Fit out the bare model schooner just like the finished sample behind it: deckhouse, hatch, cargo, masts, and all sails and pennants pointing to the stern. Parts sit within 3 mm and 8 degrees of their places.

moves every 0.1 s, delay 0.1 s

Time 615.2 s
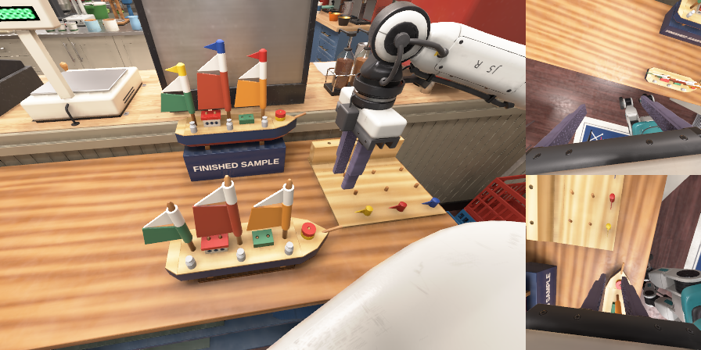C544 R547586331500600500514500401036e616535300 L394510267500600500584500554128e402478201 E468544

R536533517
R536533517500500500500
R537534516
R536535516
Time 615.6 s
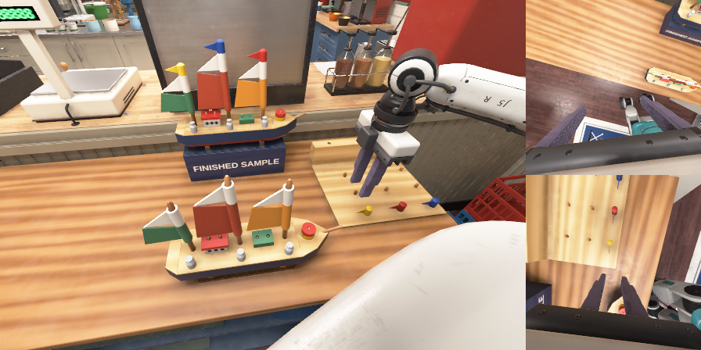C544 R561599337500600500515500401036e621538293 L394510267500600500584500554128e402478201 E468544

R534536515e505504487
R529536513e503503492
R522534510e501501497
R515528507
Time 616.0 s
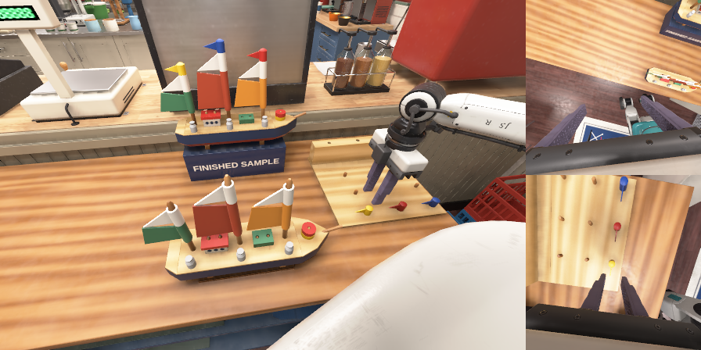C544 R576615344499600499515499401036e624539287 L394510267500600500584500554128e402478201 E468544

R507520503
R502511501
R500504500
hold
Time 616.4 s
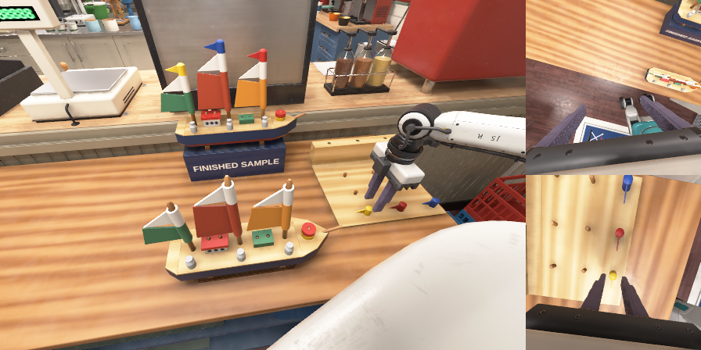C544 R580625346500600500515500401036e624539287 L394510267500600500584500554128e402478201 E468544

hold
R500500500
R500501500
R500505500
R500510501
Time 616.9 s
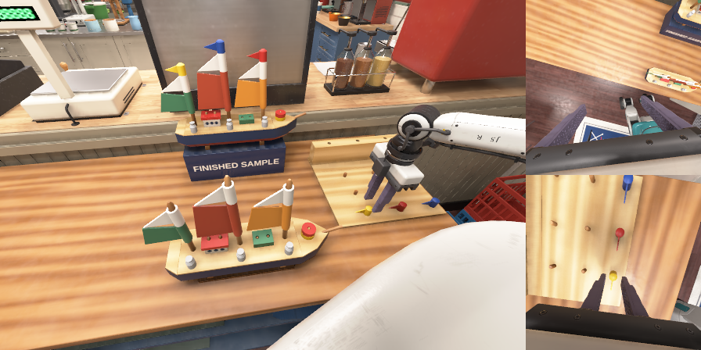C544 R580626346500600500514500401036e623538288 L394510267500600500584500554128e402478201 E468544

R499515501
R499519500
R500518500
R500513500500500500500
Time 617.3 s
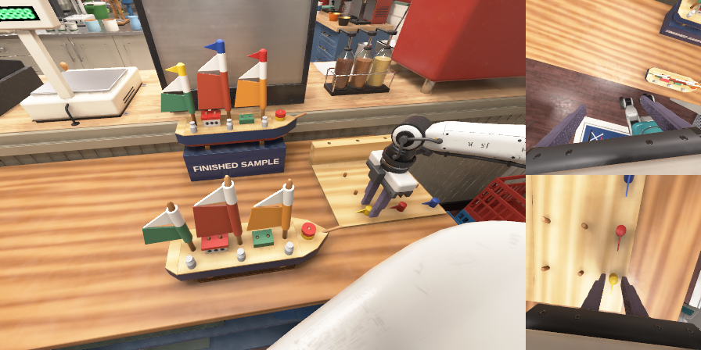C544 R579633346500600500514500401036e622538290 L394510267500600500584500554128e402478201 E468544

R501507500
hold
hold
R499499500500500500464
hold
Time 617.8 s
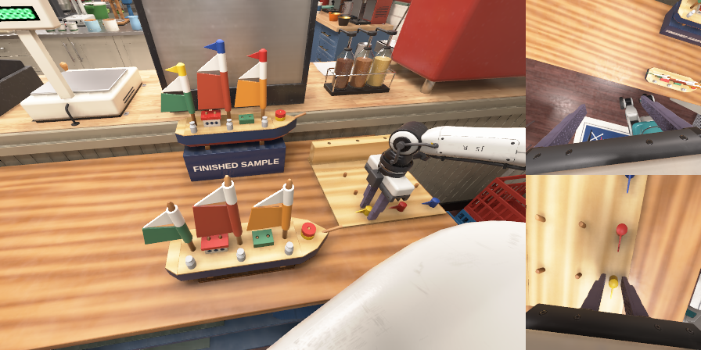C544 R580635346500600500514500401036e622538291 L394510267500600500584500554128e402478201 E468544

R500500500
hold
hold
hold
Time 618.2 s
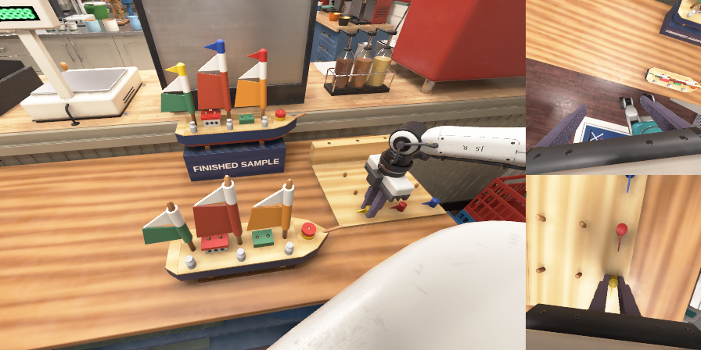C544 R580635346500600500514500401020e622538291 L394510267500600500584500554128e402478201 E468544

R500499500
R500494500
R499487500
R497475501
R493465502
